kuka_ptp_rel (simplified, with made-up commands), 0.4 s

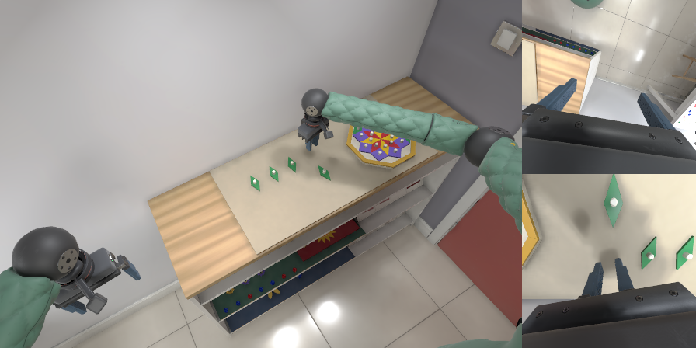R joints 54 45 -58 89 65 -94 28, 840 -338 71, 0 0 -100, -14 99 0, 23. L joints 82 73 -75 122 92 -97 49, 626 397 323, 0 0 -100, 0 100 0, 110. Torso joints 800. Base. Camera 263 186 990, 51 -26 -82, -55 -83 -8

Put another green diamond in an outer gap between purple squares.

R: PTP_REL {A1 0.37, A2 -5.83, A3 -2.14, A4 -0.96, A5 -2.56, A6 -0.22, A7 5.01}
L: PTP_REL {A1 -0.01, A2 -0.02, A3 -0.01, A4 0.12, A5 -0.05, A6 0.01, A7 0.13}
